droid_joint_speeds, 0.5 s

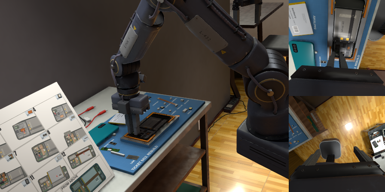R joints -15 16 1 92 -20 78 21, 439 -181 265, 0 0 -100, 0 -100 0, 110. L joints 45 27 19 106 -38 45 -68, 389 414 44, 0 0 -100, -92 -39 0, 13. Torso joints 512. Base. Camera -434 877 557, 78 -49 -39, -57 -82 -10

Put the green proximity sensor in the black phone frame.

[0.00, 0.00, 0.00, 0.00, 0.00, 0.00, 0.00, 0.00, 0.00, 0.00, 0.00, -0.01, 0.00, 0.00, 0.00, 0.86, 0.000, 0.000, 0.000, 0.000]
